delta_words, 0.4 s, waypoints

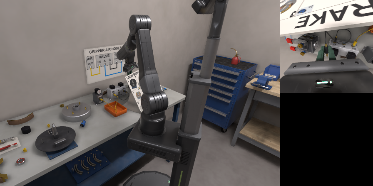R -64 520 1343, 2 96 27, -57 24 -79, 13. Base. Camera 1568, 2 45 89, 100 -4 0

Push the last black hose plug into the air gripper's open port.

R right 79 down 90 away 79 tipnear 5 cw 13 tipright 8 close 13 B500500500
